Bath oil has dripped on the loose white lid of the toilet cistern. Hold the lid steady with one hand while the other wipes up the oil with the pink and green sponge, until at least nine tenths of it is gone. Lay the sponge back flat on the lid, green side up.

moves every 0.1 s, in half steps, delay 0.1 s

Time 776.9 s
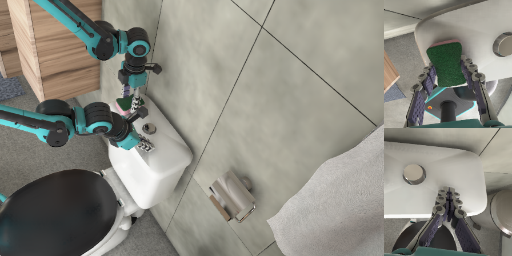C549 R516710401558576530546500411000e390617350 L495709444500600500559500419048e414588422

L512504459
L530504448
L539504453
L539504468
L525504495
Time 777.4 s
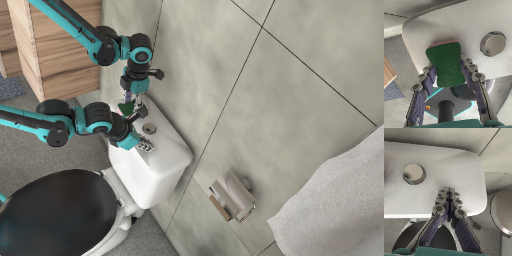C549 R516710401558576530546500411000e390617350 L498709437500600500559500419048e415589420

L509504518
L487502540
L470502552
L459502546
L459504533
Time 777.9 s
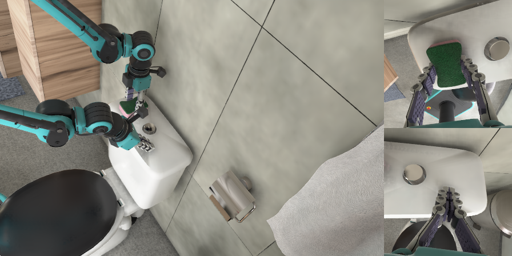C549 R516710401558576530546500411000e390617350 L498709442500600500559500419048e416590421

L471504504
L488504480
L512502459
L529504447
L539504453
